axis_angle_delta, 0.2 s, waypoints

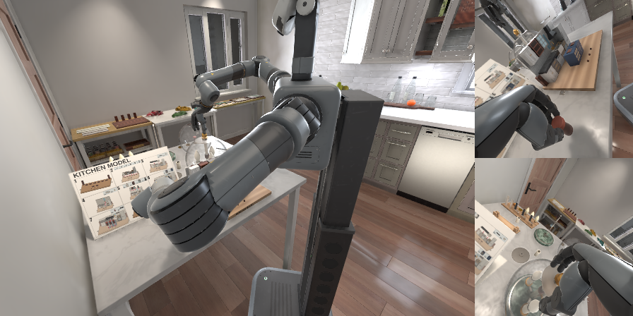R 509 -249 1201, 1 -1 -100, 78 -63 1, 61, tips 16 8 124, 27 85 125, 6 86 124, -13 40 66. L 485 167 958, 2 0 -100, -14 99 0, 18, tips 17 -28 123, 25 -65 125, 6 -59 124, -13 -41 58. Base. Camera 114 673 1524, 19 -87 -45, -98 -19 -5

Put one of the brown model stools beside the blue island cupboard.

right position: 0.0 -0.1 0.0; gripper: 6.1; thumb: 0.0 -0.1 0.0; index: 0.0 0.0 0.0; middle: 0.0 0.0 0.0; ring: 0.0 0.0 -0.1
left position: -2.3 -3.0 2.6; rotation: -0.01 0.00 -1.00 6.6; gripper: 0.3; thumb: 0.1 -1.3 -0.4; index: -0.1 0.8 -0.2; middle: 0.0 0.6 -0.3; ring: 0.0 0.0 -0.1
base: 0.0 0.0 0.0
